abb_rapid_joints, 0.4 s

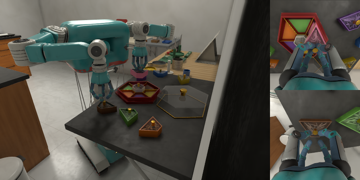R joints 75 56 -63 97 -92 93 -88, 492 -241 76, 0 1 -100, 81 -59 -1, 28, tips 0 -21 124, 21 0 123, 0 21 123, -21 0 123. L joints 89 31 -63 97 -88 99 -119, 420 41 128, -2 -1 -100, -92 38 2, 7, tips 0 9 123, 9 0 122, 0 -11 123, -12 0 123. Torso joints 361. Base. Camera 1083 -537 431, -69 57 -45, 64 77 0
T_ROB_R: MoveAbsJ [75.2,56.3,-62.9,97.1,-92.0,92.5,-88.3], vmax, fine, tool0;
T_ROB_R: g_MoveTo 28.3;
T_ROB_R: Set_thumb [0.0,-21.0,123.7];
T_ROB_R: Set_index [20.9,0.0,123.3];
T_ROB_R: Set_middle [0.0,20.7,123.4];
T_ROB_R: Set_ring [-20.7,0.0,123.2];
T_ROB_L: MoveAbsJ [88.6,31.1,-63.3,97.4,-88.1,98.6,-118.7], vmax, fine, tool0;
T_ROB_L: g_MoveTo 6.9;
T_ROB_L: Set_thumb [0.0,9.3,123.0];
T_ROB_L: Set_index [8.9,0.0,122.1];
T_ROB_L: Set_middle [0.0,-11.0,123.4];
T_ROB_L: Set_ring [-12.2,0.0,123.0];
Set_torso [361.2];
Set_base [0.0,0.0,0.0];

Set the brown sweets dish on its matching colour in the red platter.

T_ROB_R: MoveAbsJ [75.0,56.2,-63.0,97.0,-92.2,92.3,-88.4], vmax, fine, tool0;
T_ROB_R: g_MoveTo 28.8;
T_ROB_R: Set_thumb [0.0,-20.9,123.7];
T_ROB_R: Set_index [21.3,0.0,123.8];
T_ROB_R: Set_middle [0.0,21.2,123.5];
T_ROB_R: Set_ring [-21.2,0.0,123.3];
T_ROB_L: MoveAbsJ [88.2,30.3,-63.9,97.1,-88.9,98.0,-118.5], vmax, fine, tool0;
T_ROB_L: g_MoveTo 0.0;
T_ROB_L: Set_thumb [0.0,-3.7,114.9];
T_ROB_L: Set_index [-7.1,-1.0,112.1];
T_ROB_L: Set_middle [-2.0,10.0,110.4];
T_ROB_L: Set_ring [7.8,-1.0,111.0];
Set_base [0.1,0.0,0.0];
